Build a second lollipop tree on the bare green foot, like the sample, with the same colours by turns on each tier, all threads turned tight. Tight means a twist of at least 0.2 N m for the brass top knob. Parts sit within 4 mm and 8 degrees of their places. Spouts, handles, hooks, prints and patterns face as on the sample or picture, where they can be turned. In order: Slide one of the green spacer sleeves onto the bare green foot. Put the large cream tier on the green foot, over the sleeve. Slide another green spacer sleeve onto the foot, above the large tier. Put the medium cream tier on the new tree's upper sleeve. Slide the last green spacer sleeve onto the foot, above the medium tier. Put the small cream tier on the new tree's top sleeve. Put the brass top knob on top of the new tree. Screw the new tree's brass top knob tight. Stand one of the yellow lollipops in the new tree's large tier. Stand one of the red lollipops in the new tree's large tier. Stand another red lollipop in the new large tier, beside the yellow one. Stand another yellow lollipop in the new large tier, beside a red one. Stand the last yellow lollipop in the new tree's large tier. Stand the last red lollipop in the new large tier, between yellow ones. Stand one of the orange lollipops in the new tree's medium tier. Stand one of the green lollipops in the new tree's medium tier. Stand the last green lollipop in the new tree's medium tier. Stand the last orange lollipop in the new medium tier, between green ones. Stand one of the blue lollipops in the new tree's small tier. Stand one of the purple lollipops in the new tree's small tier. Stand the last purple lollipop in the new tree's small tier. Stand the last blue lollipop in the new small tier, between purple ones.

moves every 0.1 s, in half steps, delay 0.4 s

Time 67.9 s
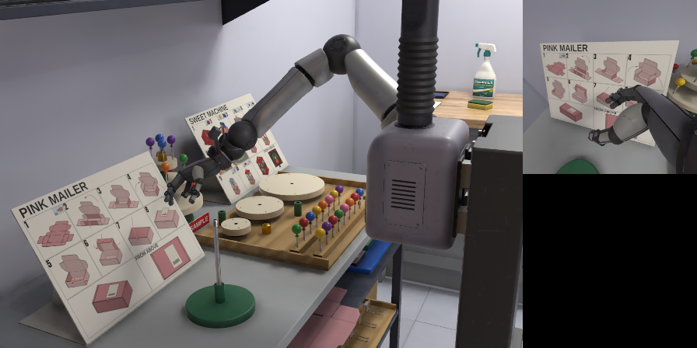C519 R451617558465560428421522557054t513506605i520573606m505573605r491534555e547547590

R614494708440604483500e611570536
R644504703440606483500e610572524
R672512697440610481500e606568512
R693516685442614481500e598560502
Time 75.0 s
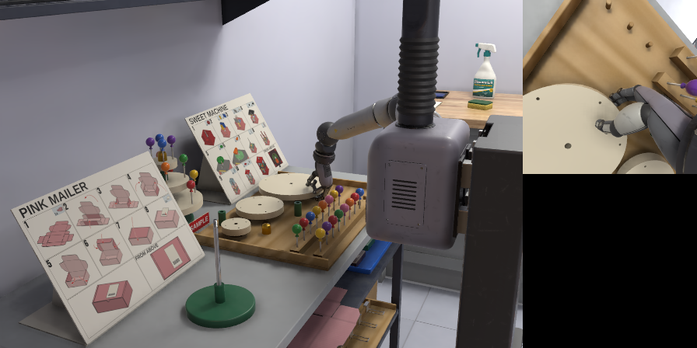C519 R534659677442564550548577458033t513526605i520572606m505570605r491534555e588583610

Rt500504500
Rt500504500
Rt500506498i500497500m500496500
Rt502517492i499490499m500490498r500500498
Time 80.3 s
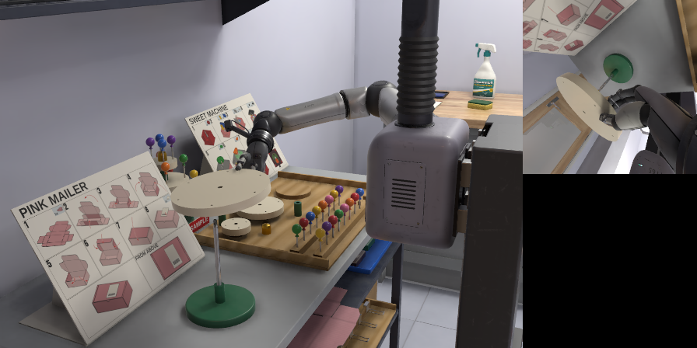C519 R484603558471477407496597477014t513538604i519564605m505564604r491536547e570577610

R500504494498500502500
R500498496
hold
Rt503526485
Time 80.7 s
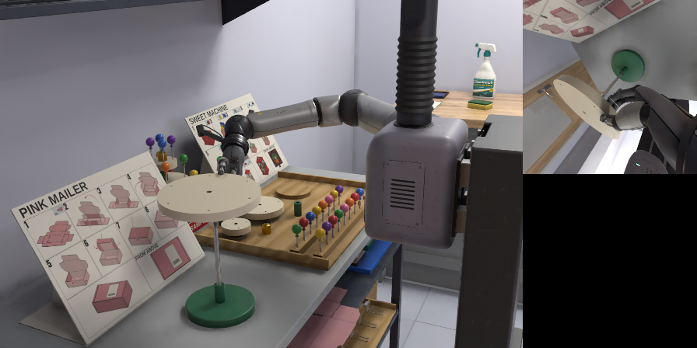C519 R475603550489474404498597475013t511538604i520564605m505564604r491536547e556582607

hold
R504496498
hold
R504496498
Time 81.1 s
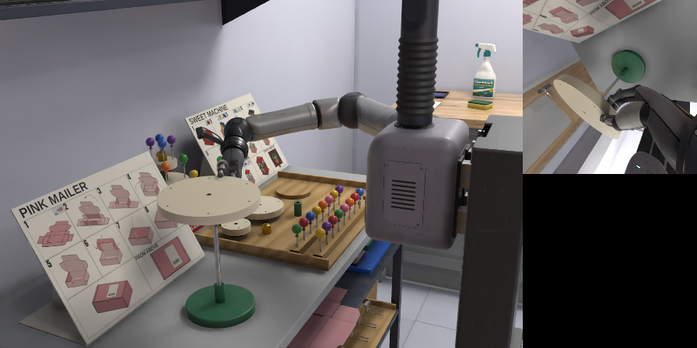C519 R475603549489474404497597474013t511538604i520564605m505564604r491536547e555583606

hold
hold
R502498496
hold
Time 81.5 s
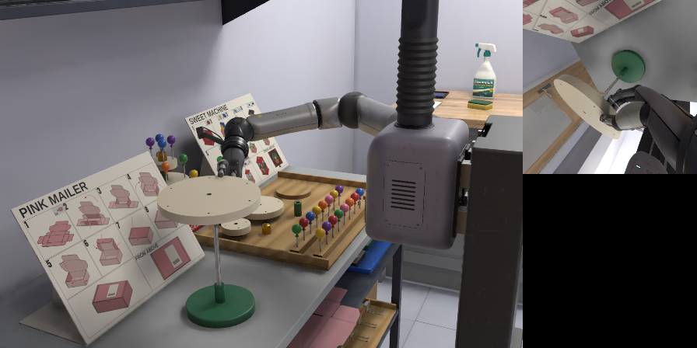C519 R475603549489474404497597474013t512538604i520564605m505564604r491536547e556582607

R502502496496498500500
R502514496494494500500
R500528494492492500500
R500534494492490500500e484540492
R500532496494492500500e490540494
R502526496496494500500e490536494
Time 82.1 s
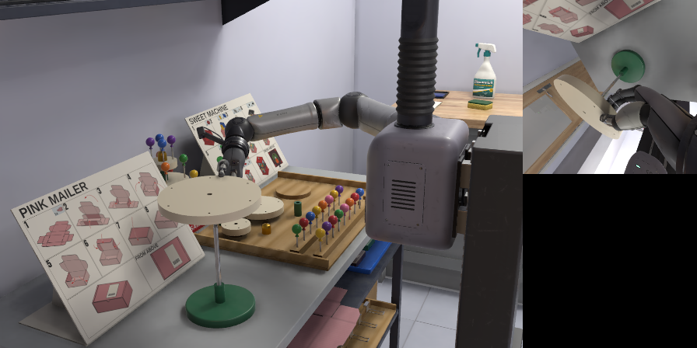C519 R475604549489474404497597474013t512538604i520564605m505564604r491536547e556583607

R502522498t504526485e494526496
Re498514498
hold
hold
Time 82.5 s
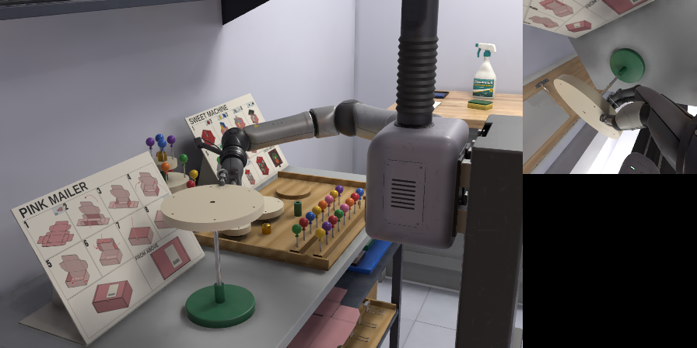C519 R475609549495471405499596471013t512538604i520564605m505564604r491536547e553588606

hold
hold
R500496496
Re498512498
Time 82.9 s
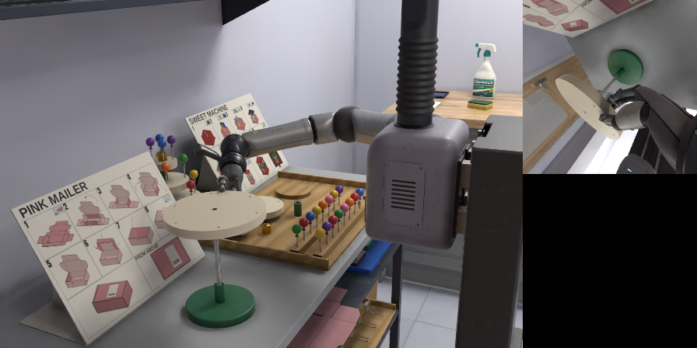C519 R475612549496470405499595470014t513537604i520564605m505564604r491536547e553591605

R500500498
R500506498
R500512498e500518498
R500514496e504520498
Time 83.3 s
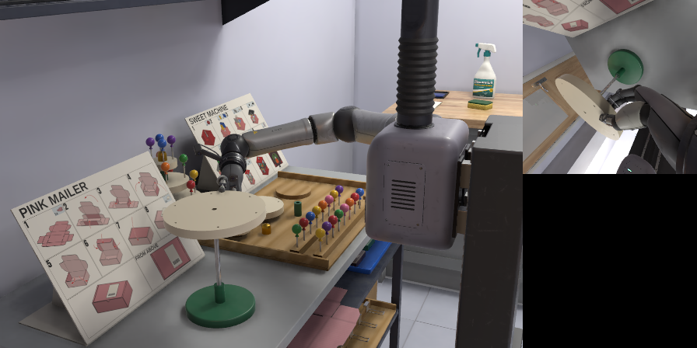C519 R475612549496470405499595470014t513537604i520564605m505564604r491536547e553591605

R502510496e502518498
hold
hold
hold
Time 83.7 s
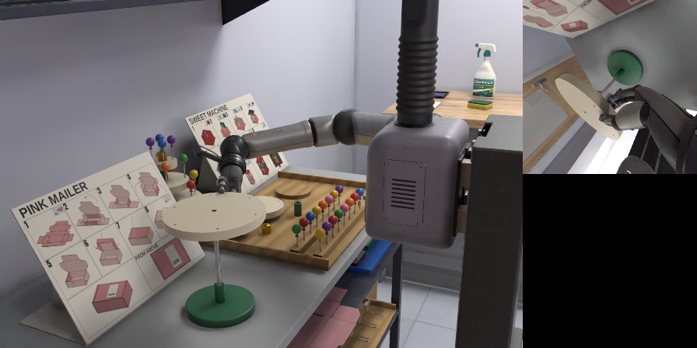C519 R475613549496470405499596470014t513537604i520564605m505564604r491536547e553593605

hold
R500516496500500500500t502520490i499492499m500489497
R500534496t500507497i500497500m500496499
R502548496t500499500i500501500m500501500
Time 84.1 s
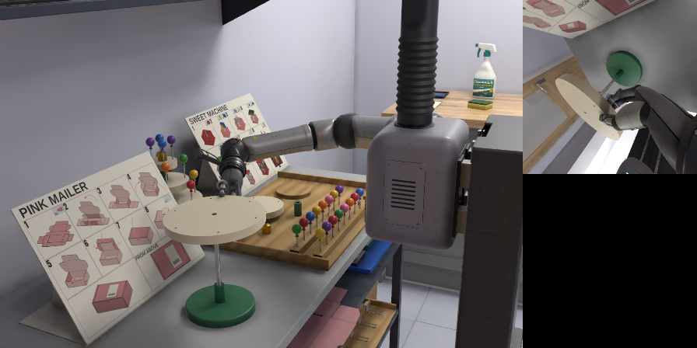C519 R475615549496470405499596470014t513537604i520564605m505564604r491536547e553595605

R502552498t500498500i500502500m500502500
R502554496t500497500i500503500m500503500e498530492
R500554494t500497500i500504500m500504500e498540488
R500552494t500485500i500506500m500506500r500499504
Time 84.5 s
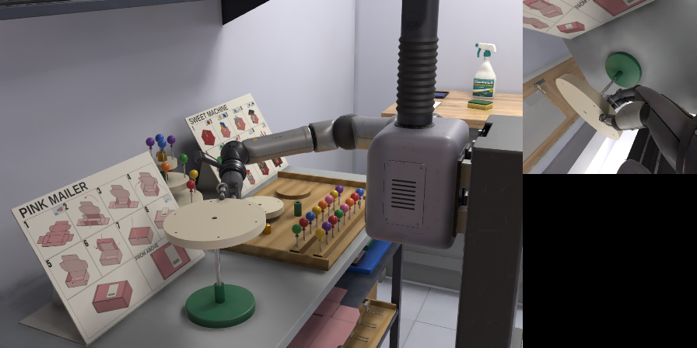C519 R475617549496471404499596471014t513537604i520564605m505564604r491536547e552596604

R502554496t500483500m500505501
R502552498r500499505
R502552496m500502501r500499504
R500552496r500499504
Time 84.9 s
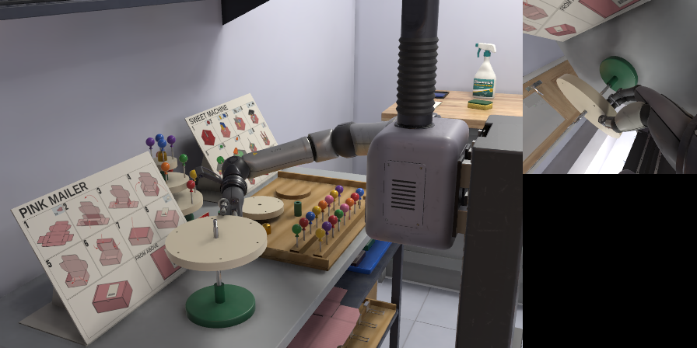C519 R475628549496470405499595470022t513533604i520568605m505568604r491536547e552601603

R500552496i500499500
R500550496m500499500
R502544496i500499501
R502538496
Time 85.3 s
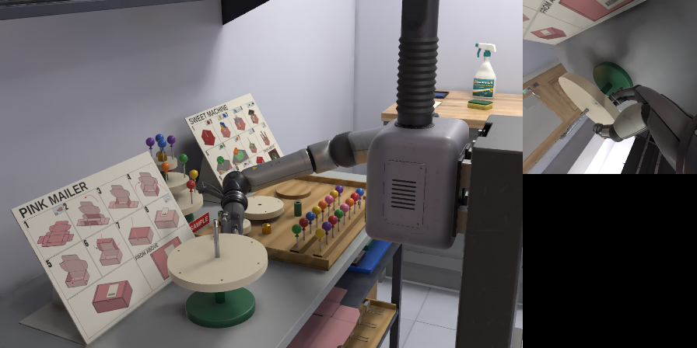C519 R475636549496470405499595470042t512518604i520573605m506573605r492534552e551606601

R500530498i499499501
R500518498
Ri500499500m500498500
Ri500497499m500496499
